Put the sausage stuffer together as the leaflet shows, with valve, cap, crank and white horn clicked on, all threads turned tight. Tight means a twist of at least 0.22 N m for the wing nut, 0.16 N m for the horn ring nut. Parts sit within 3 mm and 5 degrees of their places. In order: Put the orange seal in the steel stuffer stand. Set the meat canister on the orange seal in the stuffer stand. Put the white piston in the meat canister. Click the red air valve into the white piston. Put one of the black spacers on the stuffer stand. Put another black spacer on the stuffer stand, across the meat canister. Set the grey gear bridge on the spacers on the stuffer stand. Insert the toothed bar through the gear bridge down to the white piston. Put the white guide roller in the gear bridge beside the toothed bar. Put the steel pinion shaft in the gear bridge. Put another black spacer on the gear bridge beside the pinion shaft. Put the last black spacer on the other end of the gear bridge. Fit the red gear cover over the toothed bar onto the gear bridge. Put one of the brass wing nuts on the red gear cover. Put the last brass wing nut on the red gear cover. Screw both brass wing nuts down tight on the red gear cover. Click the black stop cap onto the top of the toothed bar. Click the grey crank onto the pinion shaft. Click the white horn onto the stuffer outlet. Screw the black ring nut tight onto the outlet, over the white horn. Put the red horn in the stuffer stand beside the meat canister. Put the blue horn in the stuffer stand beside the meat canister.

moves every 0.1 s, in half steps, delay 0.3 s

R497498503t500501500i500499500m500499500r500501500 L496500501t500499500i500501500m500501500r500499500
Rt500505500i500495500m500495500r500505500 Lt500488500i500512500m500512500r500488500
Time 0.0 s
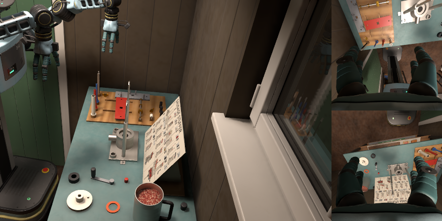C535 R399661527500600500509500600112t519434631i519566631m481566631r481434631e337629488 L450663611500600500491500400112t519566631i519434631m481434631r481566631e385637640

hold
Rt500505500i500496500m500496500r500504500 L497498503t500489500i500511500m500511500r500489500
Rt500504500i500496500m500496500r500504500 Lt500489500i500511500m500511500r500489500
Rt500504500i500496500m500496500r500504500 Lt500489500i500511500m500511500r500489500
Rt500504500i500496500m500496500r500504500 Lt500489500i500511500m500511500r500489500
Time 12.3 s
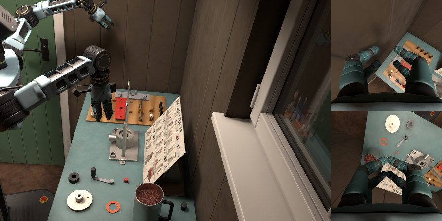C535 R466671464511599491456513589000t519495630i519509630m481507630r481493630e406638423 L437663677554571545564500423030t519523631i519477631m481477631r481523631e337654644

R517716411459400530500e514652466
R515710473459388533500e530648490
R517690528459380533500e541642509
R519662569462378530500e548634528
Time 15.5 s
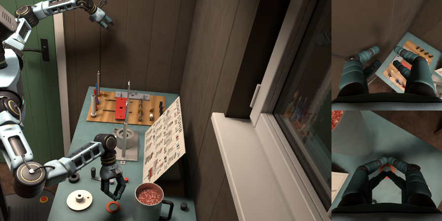C535 R481753452527587458416500446000t519495630i519508631m481507630r481493630e416700417 L437663677554571545564500423030t519523631i519477631m481477631r481523631e336654644

hold
R497520500m500496499r500504499
R499542501
R499552501
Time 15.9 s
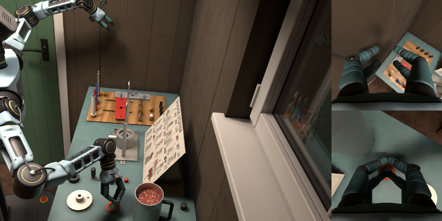C535 R481757452527587458416500446000t519495630i519508631m481507630r481493630e416701418 L437663677554571545564500423030t519523631i519477631m481477631r481523631e336654644

R499550501500498500500
R497542500
R497536500
R497524500500500500500
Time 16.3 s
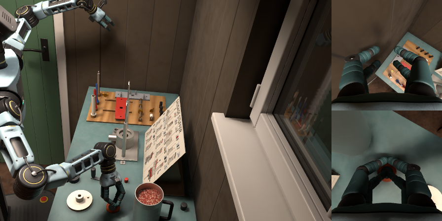C535 R481763452527587458416500446000t519495630i519508631m481507631r481493631e416703419 L437663677554571545564500423030t519523631i519477631m481477631r481523631e336654644

hold
R499504499
hold
hold
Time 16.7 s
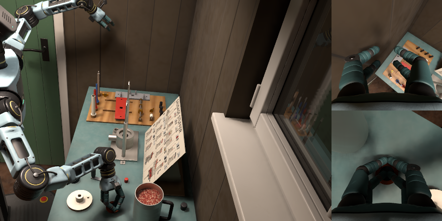C535 R481769452527587458416500446000t519495630i519508631m481506631r481494631e416706420 L437663677554571545564500423030t519523631i519477631m481477631r481523631e336654644

R500506497
R500508497m500497498
Rr500503498
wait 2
Rt500500499i500498499m500498500r500501500
Rt500495501i500503500m500503501r500497501
Rt500489500i500509500m500508501r500491501
Rt500488501i500510501m500510502r500489502
Rt500492500m500511502r500488502
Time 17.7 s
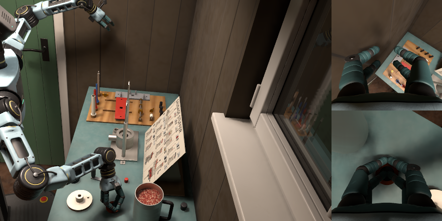C535 R481769452527587458416500446000t519495630i519508630m481507630r481494630e416706420 L436663677554571545564500423030t519523631i519477631m481477631r481523631e336654644

Ri500503500m500512502r500488502
R499500496m500512503r500489503
R499490496t500501500m500511503r500490503
R499476496m500510503r500490503
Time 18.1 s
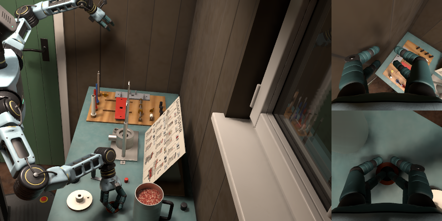C535 R481769452527587458416500446018t519483631i519517631m481510629r481490629e416706420 L437663678554571545564500423030t519523631i519477631m481477631r481523631e336654644

R500458497m500511503r500489503
R499456499t500501500i500499500
R497470500m500512503r500488503
Rr500487503
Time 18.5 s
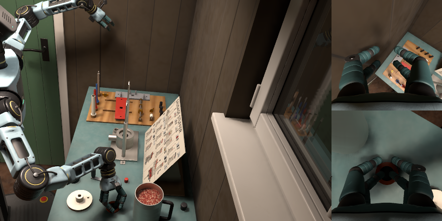C535 R481768452527587458416500446018t519483631i519517631m481513630r481487630e416705419 L437663677554571545564500423030t519523631i519477631m481477631r481523631e336654644

Rm500513504r500486504
Rm500514504
Rm500515504r500485504
Rm500516504r500485504
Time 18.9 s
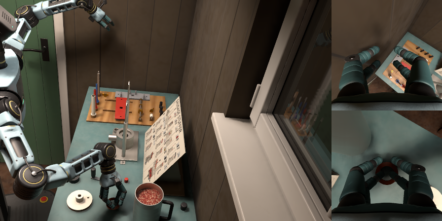C535 R481763452527587458416500446017t519484631i519516631m481513630r481487630e416703418 L437663677554571545564500423030t519523631i519477631m481477631r481523631e336654644

R497496506r500484504
R495488531500496500500m500517504r500483504
R489480565499490499500m500518504r500482504
R481470605499480499500
R472462635499470499500m500519504r500481504e543524553
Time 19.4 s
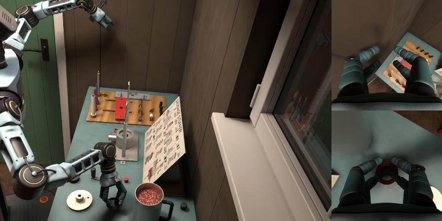C535 R481762452527587458416500446016t519484631i519516631m481513630r481487630e416703419 L437663677554571546564500423030t519523631i519477631m481477631r481523631e336654644

R465458650499458499500m500520504r500480504e554504559
R461458657500450497500r500479504e563482559
R456458656499442499500m500521504e564474563
R455458655499436499500m500522504r500478504e563472570 L497498497
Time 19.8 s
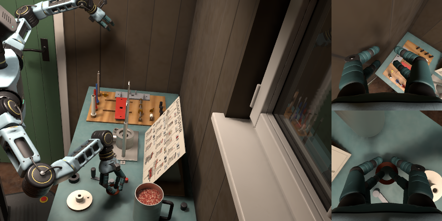C535 R478757470533586461423500436016t519484631i519516631m481513630r481487630e420707424 L437663677554571546564500423030t519523631i519477631m481477631r481523631e336654644

R458456655497432500500r500477504e562468577
R461456655499428501500m500523504e555472581 L497498497
R469454654499426501500m500524504r500476504
R478454657500424503500r500475504
